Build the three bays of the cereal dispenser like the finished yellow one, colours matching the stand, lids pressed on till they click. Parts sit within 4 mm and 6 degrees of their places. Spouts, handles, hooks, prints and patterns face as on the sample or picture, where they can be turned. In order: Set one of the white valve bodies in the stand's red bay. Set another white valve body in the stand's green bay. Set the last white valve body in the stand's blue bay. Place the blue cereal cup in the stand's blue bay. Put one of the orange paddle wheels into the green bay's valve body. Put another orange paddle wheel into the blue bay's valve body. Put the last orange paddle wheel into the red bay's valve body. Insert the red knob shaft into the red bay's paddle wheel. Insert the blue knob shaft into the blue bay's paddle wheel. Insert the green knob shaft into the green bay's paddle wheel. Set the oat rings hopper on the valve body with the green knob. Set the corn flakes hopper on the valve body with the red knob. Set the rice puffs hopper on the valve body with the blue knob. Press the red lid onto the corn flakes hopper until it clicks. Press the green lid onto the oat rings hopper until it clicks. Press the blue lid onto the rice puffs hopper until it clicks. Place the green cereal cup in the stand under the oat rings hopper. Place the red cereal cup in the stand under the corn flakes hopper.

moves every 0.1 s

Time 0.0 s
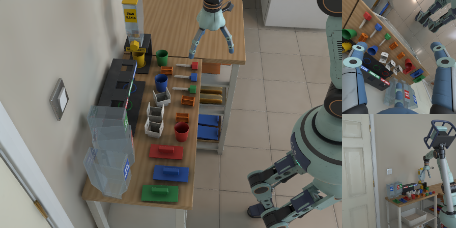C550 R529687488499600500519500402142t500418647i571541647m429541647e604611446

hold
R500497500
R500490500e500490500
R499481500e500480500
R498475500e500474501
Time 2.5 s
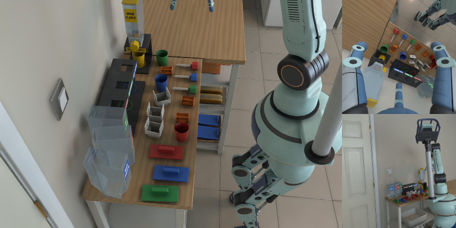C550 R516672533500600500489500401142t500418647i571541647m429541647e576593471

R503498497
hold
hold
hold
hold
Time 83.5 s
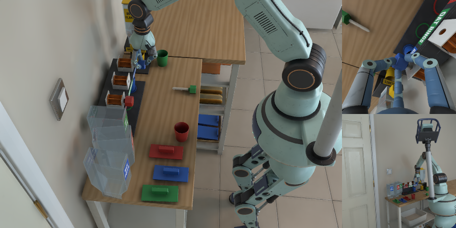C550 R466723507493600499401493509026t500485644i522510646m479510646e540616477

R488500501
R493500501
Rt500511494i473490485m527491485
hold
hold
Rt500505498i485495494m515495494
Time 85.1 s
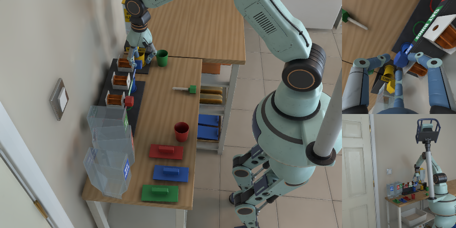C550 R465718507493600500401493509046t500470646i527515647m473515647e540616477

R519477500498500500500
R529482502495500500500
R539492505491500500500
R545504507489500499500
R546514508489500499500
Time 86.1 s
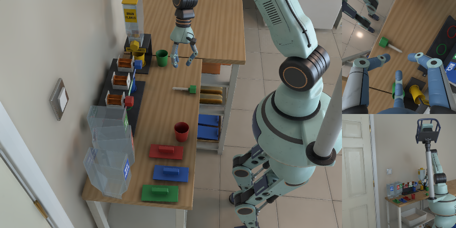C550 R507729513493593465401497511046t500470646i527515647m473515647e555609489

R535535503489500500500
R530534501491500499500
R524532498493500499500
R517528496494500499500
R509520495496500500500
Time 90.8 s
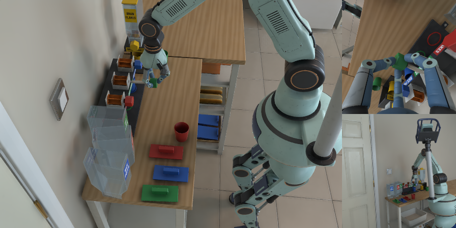C550 R480722481497600499401497510026t500484644i522509647m478509646e547606465

R480500502
R479500502
R479500502
R478501502
R479500502
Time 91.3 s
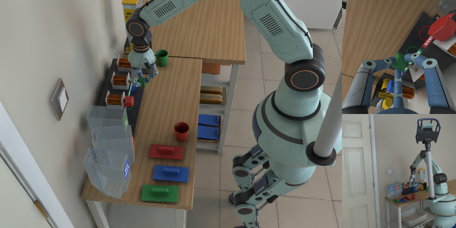C550 R469722482496600499401496510026t500484644i522509647m478509646e541612466

R481500502
R485500501500500500500
R492500501
hold
R500500500
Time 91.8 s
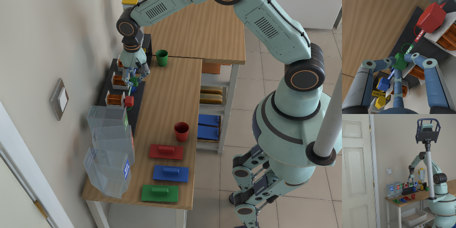C550 R461722482496600499401496510026t500484644i522510647m478509646e537616466

hold
Rt500510495i479491490m521492490
Rt500503499i492497498m508498498
Rt500499500i501500500m499501500
Rt500497500i502502500m497502500
Rt500495500i504502500m496502500
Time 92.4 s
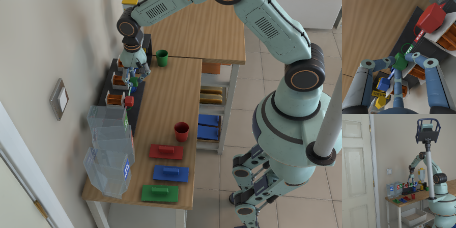C550 R461722482496600499401496510032t500481645i524511647m476511647e537616466

Rt500479501i513510499m487510500
Rt500476501i516512499m484512499
Rt500481501i512509499m488509499
Ri505504500m495504500
hold
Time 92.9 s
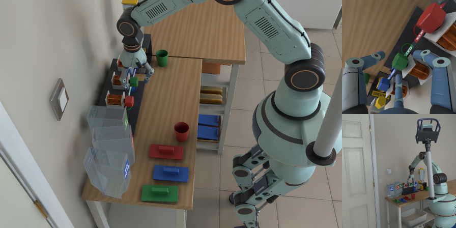C550 R461722482496600499401496510072t500457646i539522646m461522646e537616466

R500498500t500498500i500501500
R503490500
R506480499
R506471492
R503467483m500501500
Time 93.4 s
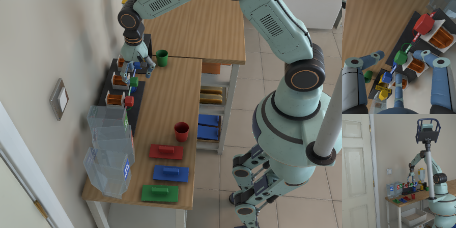C550 R463714481495600499401495510073t500455646i539522646m462522647e541611465

R497469472
R493472463
R490475458
R488478456500500499500
R486482455
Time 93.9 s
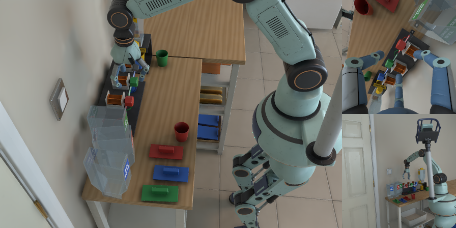C550 R459698458496600500401496510073t500455646i539522646m462522647e544608456

R486486454500500499500
R485492453
R485499454500501499500
R486508460
R489516468499500499500
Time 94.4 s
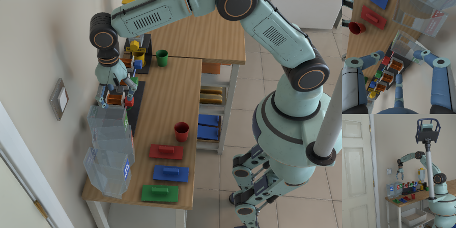C550 R451697434498600500401498511073t500455646i539522646m462522647e537614446

R494518480
R497515491
R499508497
R500503499
hold
hold
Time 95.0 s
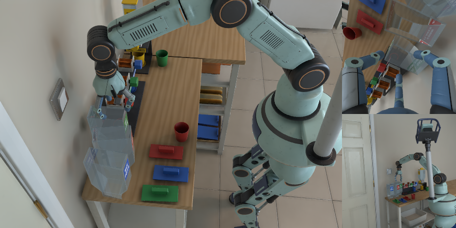C550 R450703430499600499401499510073t500455646i539522646m462522647e534618444

R500506501
R500514501
R500518500
R500518500
R500514500
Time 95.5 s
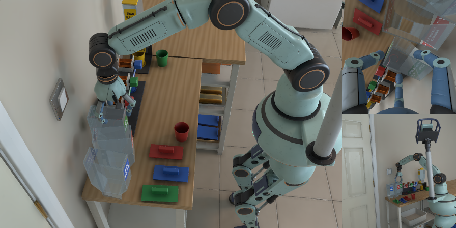C550 R450709430499600499401499510073t500455646i539522646m462522647e532620444

R500511500
hold
hold
hold
Rt500510500i496498500m504497500
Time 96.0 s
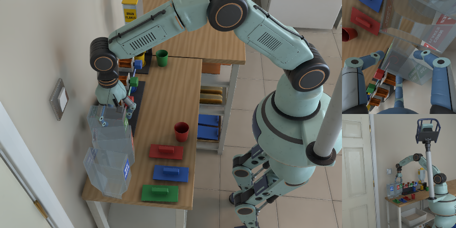C550 R450712430499600499401499510073t500455646i539522646m462522647e531620443

hold
Rt500505500i496498500m504497500
Rt500498500i496498500m505497500
Ri496498500
Rt500503500m504498499
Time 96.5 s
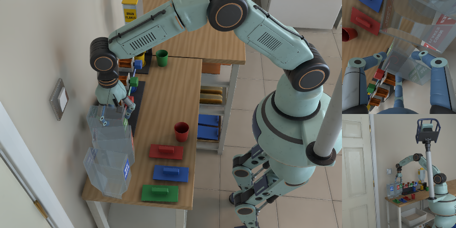C550 R450712430499600499401499510062t500461646i535519647m467518647e531620443

Rt500511498i489494497m511494497
Rt500517496i482490494m518490494
Rt500516495i480489493m520489493
Rt500513496m519490493
R500495500t500511497i482491495m518492494
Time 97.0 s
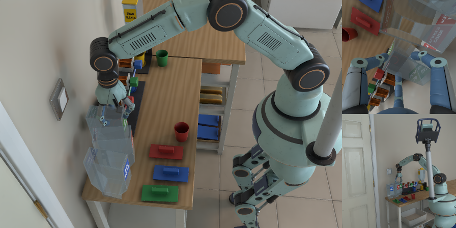C550 R450712430499600499401499510056t500466646i534518646m468517646e531621443

R500486500t500510497i484492495m516493495
R500473501t500509497i484493496m515493495
R502460502t500509498
R503453504m515494495
R504451506
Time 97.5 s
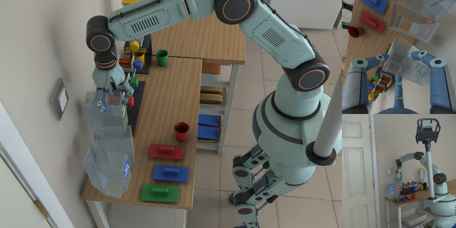C550 R451693431499600499401499510057t500466646i534519646m468517646e536616444

R505451509t500508498i484493496
R506452512i485494496m514495496
R506454518i486495496
R506457525t500507498
R507463532
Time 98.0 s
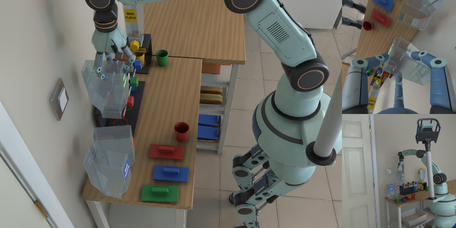C550 R454668442498600499401499510057t500466646i534519646m468518646e541610448

R507471539m514495496
R506478543
R504484546
R502490548
R501497550i485495496
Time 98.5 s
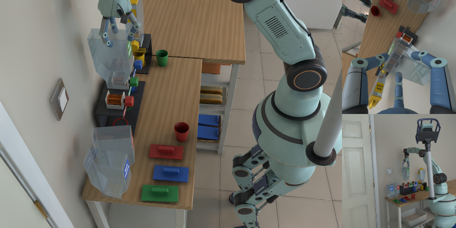C550 R457659467499600499401499510057t500466646i534519646m468518646e543609457

R500503547
R498509541
R496513529
R496514516i484495496m515496496
R497510506
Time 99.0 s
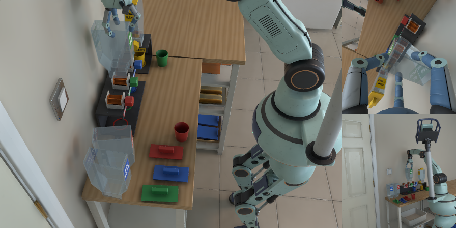C550 R455664483499600499401499510057t500466646i534520646m468518646e540612465

R499504501
hold
hold
hold
R503506499500499502500
R505513499500499503500
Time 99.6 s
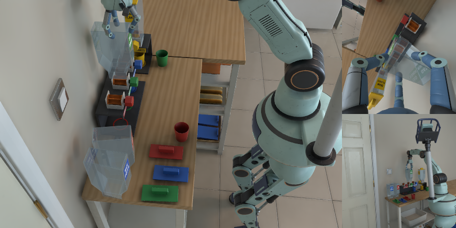C550 R455666483498600499401498510057t500467646i534520646m468518646e541611465

R505516500
R502518500500500501500
R500517500
R499513499
R500507499
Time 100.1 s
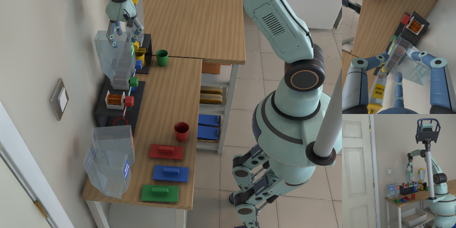C550 R456676483496600499401496509057t500467646i534520646m468519646e543609464

hold
hold
Ri484495496m516496496
R500500501t500504499i488497497m512497497
Rt500501499i496499499m504499499
R500500500t500499500i501500500m499500500
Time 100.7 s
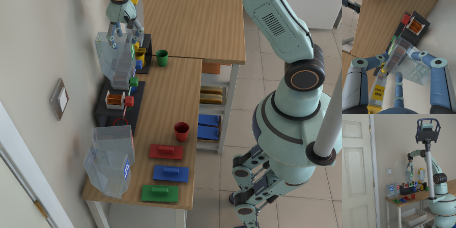C550 R456677483496600499401496509058t500466646i534520646m467519646e544609465

Rt500497500i503501500m497501500
Rt500495500i504502500m496502500
Rt500491501i506504500m494504500
Ri503502500m496503500
Ri500501500
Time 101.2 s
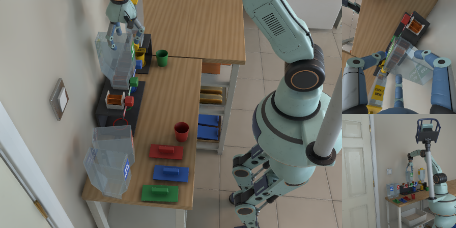C550 R456677483496600499401496509073t500457647i540523646m461522647e544609464

R500498500i499499500
R500489500t500499500
R500478499
R500473492500499500500
R499474482
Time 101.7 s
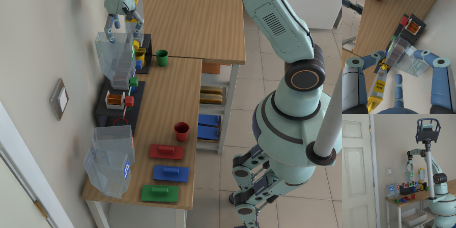C550 R456668482496600499400496509073t500456647i539522646m461522646e544609464

R499483467500498500500
R499493455500497500500
R499504450500497499500
R500513450500497499500
R500520453500496500500
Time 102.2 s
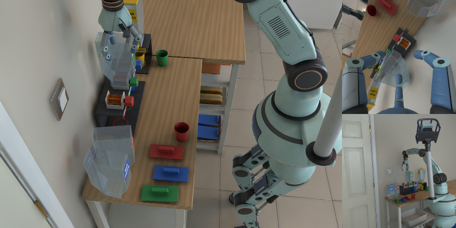C550 R456668456496600500400496503073t500456647i539522646m461522646e545607455

R500523453500496500500
R500525455499497499500
R500526456499497499500
R501528456500496500500
R501528457500496500500
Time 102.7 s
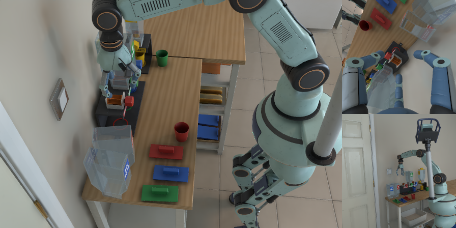C550 R456681433497600500400497497073t500456647i539522646m461522646e543609446

R501530457499497500500
R500531459499497500500
R500531466500498499500
R501531472500498499500
R500525483
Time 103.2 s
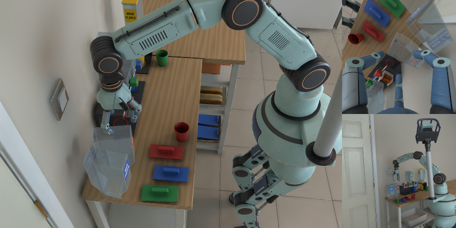C550 R457699412499600500400499492073t500456647i539522646m461522646e538615437

R500517493
R500509498
R500503500
hold
hold
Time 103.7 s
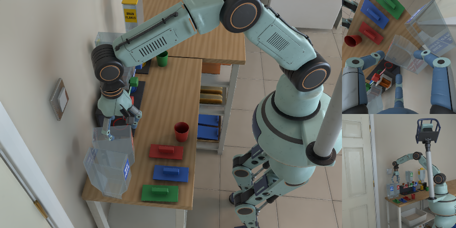C550 R456703411499600499400499492073t500456647i539522646m461522646e537616436

R501506500500499500500
R501513499
R500518499
R500518500
R500515501
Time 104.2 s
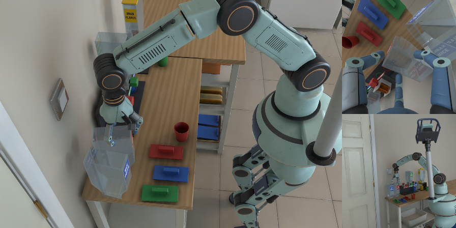C550 R457710410499600499400499491073t500456647i539522646m461522646e535618435

R500510500
R500505500
hold
R500500500
hold
Rt500505500i495497500m504498500
Ri491495500
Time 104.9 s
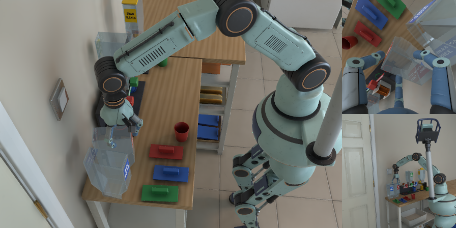C550 R457712410499600499400499491069t500458647i537521646m463522647e535618435

Rt500505500i496498500m504498500
Rt500505500i496498500m504497500
Rt500501500i499500500m501499500
Rt500506498i491495498m508495498
Rt500512497i483490495m515492496
Rt500516495i479488492m520489493
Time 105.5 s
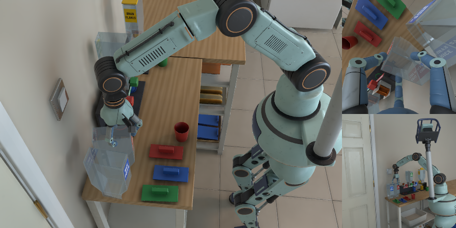C550 R457712410499600499400499491060t500463646i533518646m466519646e535618435

R500498500t500515496i480489493
R500489501m519490494
R500477503
R501464510500502500500t500513496i480490493
R502455518500503500500
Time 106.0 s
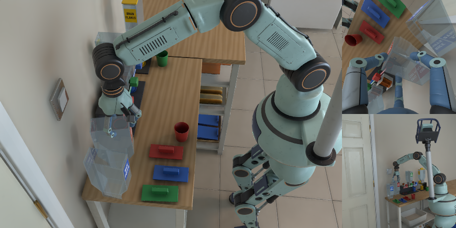C550 R457701414499600499400499493058t500464646i532518646m466519646e537615437

R503453524500503500500
R503453528500504500500
R502455531500504500500m520491494
R502455533500504500500
R501457535500505500500
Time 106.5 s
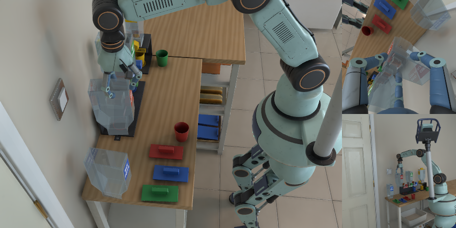C550 R458675430498600499400498500057t500465646i532518646m467519646e544608444

R500460537500505500500
R497465540500504500500
R495472543501504500500
R491486542501504500500
R488499538500503500500
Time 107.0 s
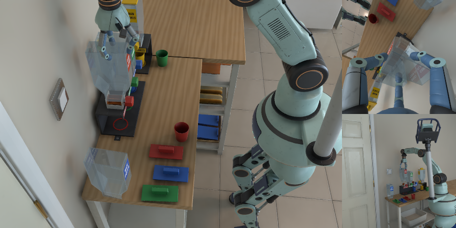C550 R456661451498600499400498507057t500465646i532518646m467519646e543608452

R489509525500502500500t500512497i479491493m520492494
R493512513501502500500
R497508505
hold
hold
hold
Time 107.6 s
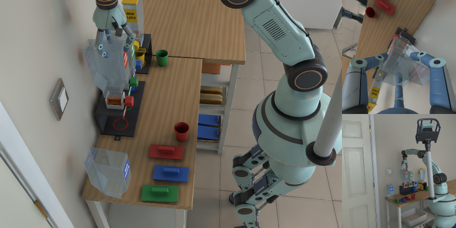C550 R453665458499600499401499510057t500465646i532518646m467519646e540611455

R501506498500500502500
R502514497500500503500
R502518498m521492494
R501518499
R500517500
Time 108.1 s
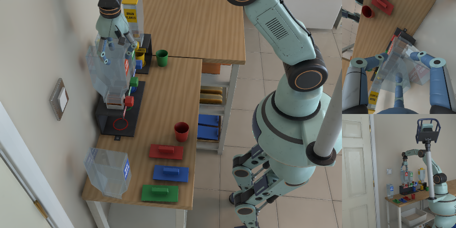C550 R453672458496600500401496510057t500465646i532518646m467519646e542609455

R500513500
R501507500
Rt500511497i478492493m521493494
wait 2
R499500500t500508498i484494495m516494496
Rt500503499i494498499m505498499
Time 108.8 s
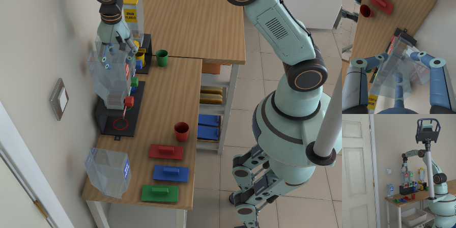C550 R453676458496600500401496510057t500465646i532518646m467520646e542609455

Rt500499500i501500500m499500500
Rt500497500i502501500m497501500
Rt500495500i504502500m496502500
Rt500492500i505504500m495503500
Ri504503500m497502500
Rt500496501m499500500
